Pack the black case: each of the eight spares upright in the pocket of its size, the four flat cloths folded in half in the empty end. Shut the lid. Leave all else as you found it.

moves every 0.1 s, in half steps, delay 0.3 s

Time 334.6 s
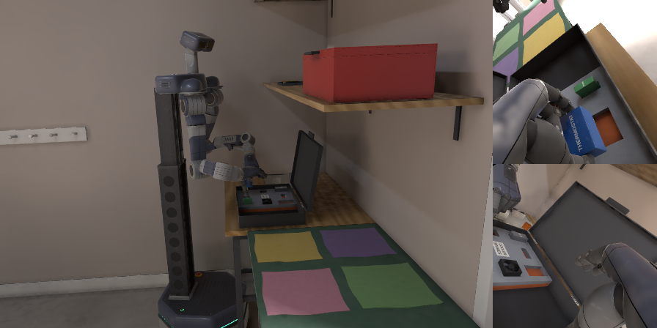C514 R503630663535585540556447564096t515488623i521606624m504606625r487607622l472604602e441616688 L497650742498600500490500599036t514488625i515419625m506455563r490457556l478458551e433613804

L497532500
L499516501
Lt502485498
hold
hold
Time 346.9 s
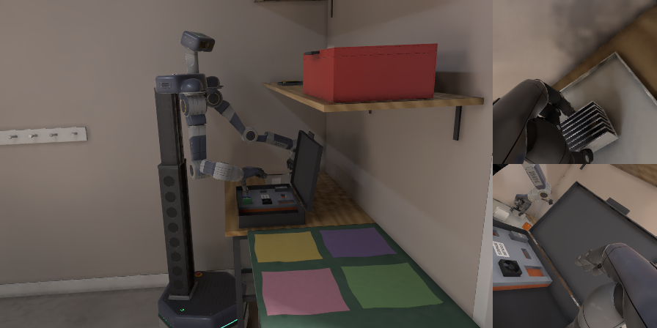C514 R503630663535585540556447564096t515488623i521606624m504606625r487607622l472604602e441616688 L574671846500600500504500400025t515482624i515427625m507456565r491459557l479460552e500597804

L497470500
L497474500t502481496r500498499l500499499
L497478500
L499484501
L499488501
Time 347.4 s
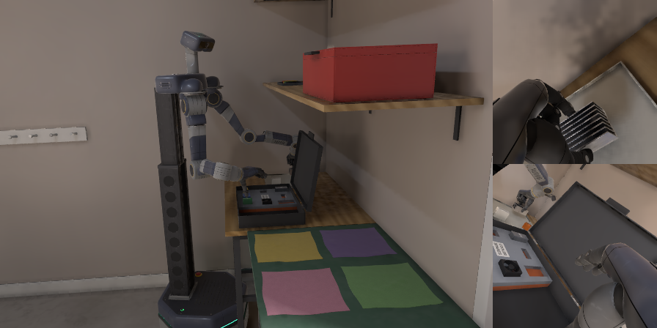C514 R503630663535585540556447564096t515488623i521606624m504606625r487607622l472604602e441616688 L574664846500600500504500400025t515482624i515427625m506455562r490459556l478459551e498599803

hold
hold
hold
L490482499501506499500
L480464495501516499500
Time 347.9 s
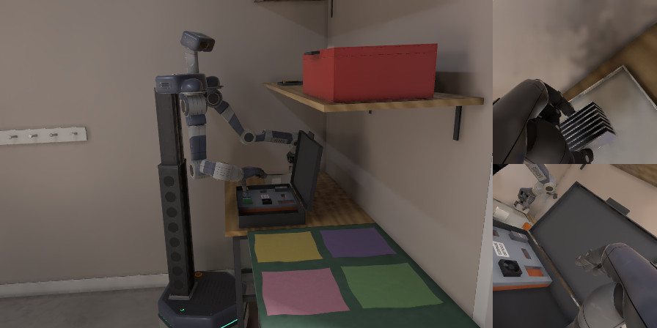C514 R503630663535585540556447564096t515488623i521606624m504606625r487607622l472604602e441616688 L574661846500600500504500400025t515481624i515427625m506455562r490457556l478458551e498599803

L468454490500524500500
L463452488499530501500
L464464486501532501500
L465478485500532500500
L465488482500532500500
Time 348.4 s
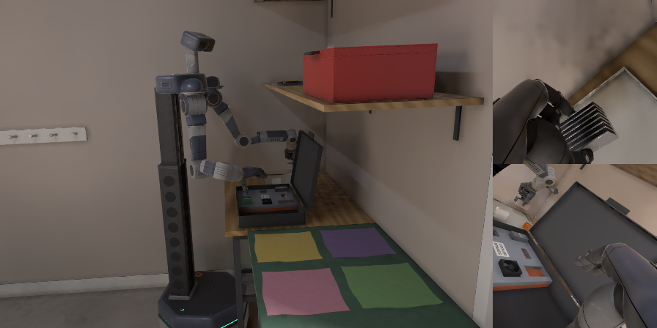C514 R503630663535585540556447564096t515488623i521606624m504606625r487607622l472604602e441616688 L570653845501600500490500400025t515481624i515427625m506455562r490457556l478458551e491605802

L464488481500532500500
L462490479500532500500
L464490478500532500500
L463492475500532500500
L465494473500532500500
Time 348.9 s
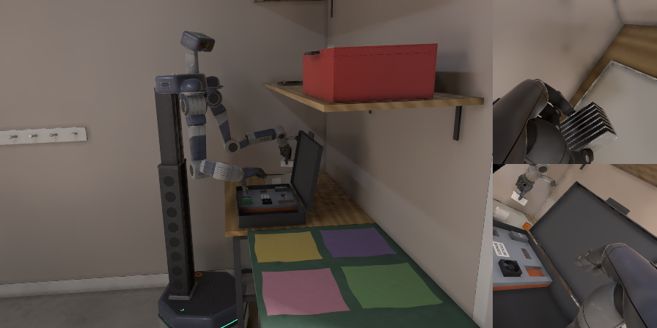C514 R503630663535585540556447564096t515488623i521606624m504606625r487607622l472604602e441616688 L561648840500600500460501408025t515481624i515427625m506455562r490457556l478458551e475612800

L466494472500532500500
L469494472500532500500
L469496472499532501500
L469496469499532501500
L469496469500532500500
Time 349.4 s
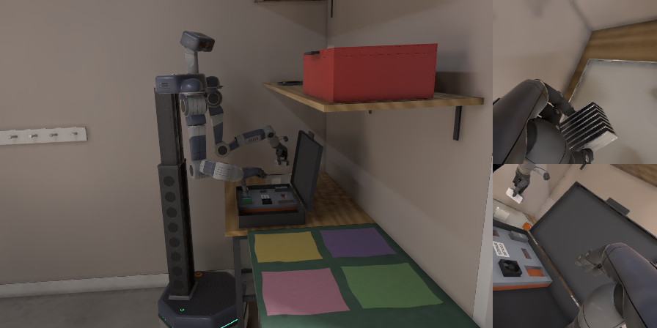C514 R503630663535585540556447564096t515488623i521606624m504606625r487607622l472604602e441616688 L551647833500600501434501424025t515481624i515427625m506455562r490457556l478458551e459615799

L472498469500532500500
L474498469500532500500
L476498470499532499500
L476500467499532499500
L474500466499530501500
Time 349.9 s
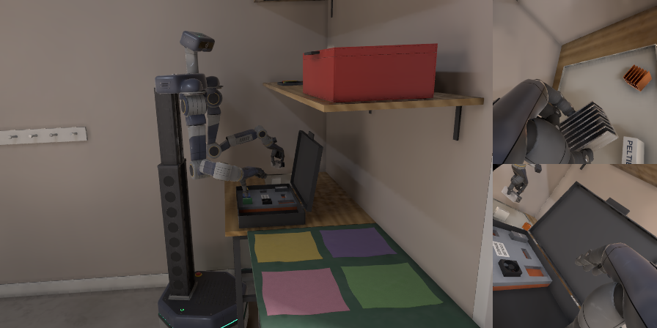C514 R503630663535585540556447564096t515488623i521606624m504606625r487607622l472604602e441616688 L544646824500600501415501448025t515481624i515427625m506455562r490457556l478458551e447616797

L474500463499532501500
L475498462500532500500
L475498462500532500500
L477500460500532500500
L477500460500532500500
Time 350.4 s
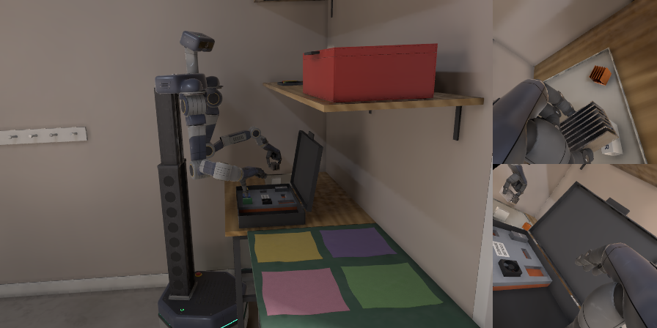C514 R503630663535585540556447564096t515488623i521606624m504606625r487607622l472604602e441616688 L537646814500600501403500476025t515481624i515427625m506455562r490457556l478458551e438615796

L477498457499532501500
L478500456499532501500
L482500454499532499500
L484498453500532500500
L485498454500532500500
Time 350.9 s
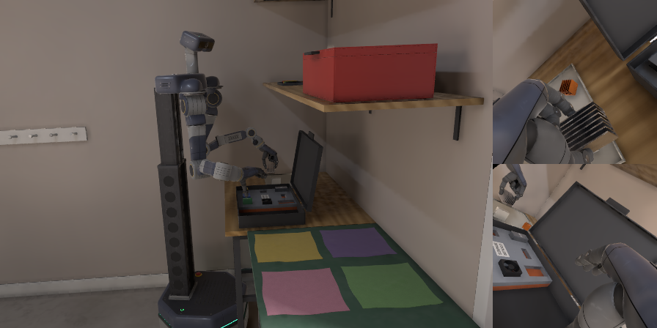C514 R503630663535585540556447564096t515488623i521606624m504606625r487607622l472604602e441616688 L531646803500600501400500506025t515481624i515427625m506455562r490457556l478458551e431613796

L488498454500532500500
L491500451499532501500
L495500449499532501500
L496498451500532500500
L498498449500532500500
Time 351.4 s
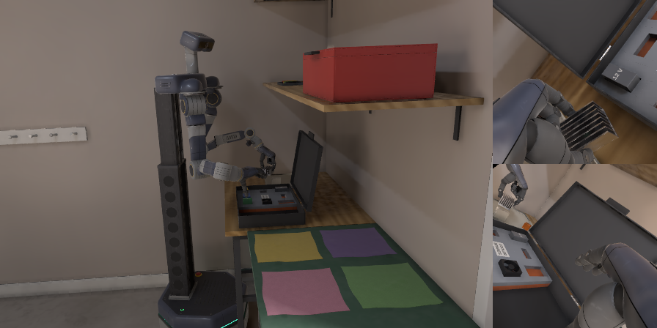C514 R503630663535585540556447564096t515488623i521606624m504606625r487607622l472604602e441616688 L528646790500600501407500536025t515481624i515427625m506455562r490457556l478458551e429612797

L503498446499532499500
L507500444497532500500
L507500444500532500500
L508500440500532500500
L511500440500532500500
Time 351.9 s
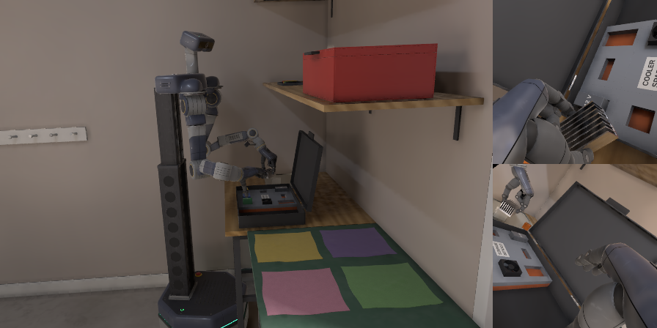C514 R503630663535585540556447564096t515488623i521606624m504606625r487607622l472604602e441616688 L528647775500600501422500563025t515481624i515427625m506455562r490457556l478458551e434614799

L513500438499532501500
L514500437500532500500
L517500434500532500500
L517500434499532499500
L517500434499532499500
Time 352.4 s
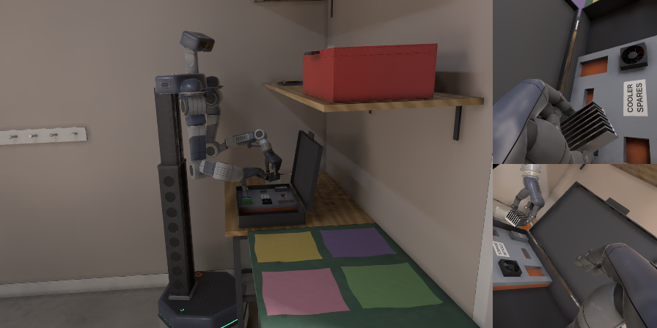C514 R503630663535585540556447564096t515488623i521606624m504606625r487607622l472604602e441616688 L531647758500600501445499583025t515481624i515427625m506455562r490457556l478458551e446616799

L518500433500532500500
L522502431499528501500
L525504428499526501500e573484485
L530506425499522501500
L535508426499520501500
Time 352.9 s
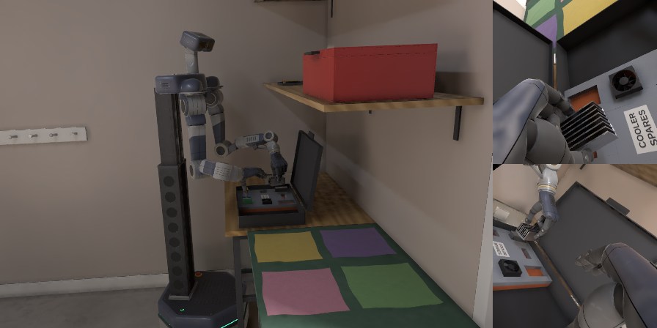C514 R503630663535585540556447564096t515488623i521606624m504606625r487607622l472604602e441616688 L536648740500600501473499596025t515481624i515427625m506455562r490457556l478458551e463615796

L531514433499518501500
L524526449500514500500
L513542471499506499500
L505552488
L500546500
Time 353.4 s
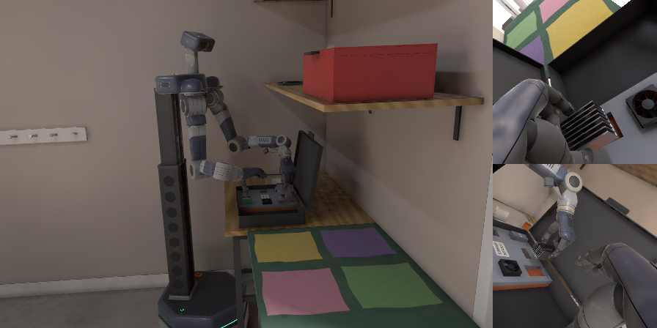C514 R503630662535585540556447564096t515488623i521606624m504606625r487607622l472604602e441616688 L545652720498600502492498600025t515481624i515427625m506455562r490457556l478458551e483608789

L500532503
L497516503
hold
hold
hold
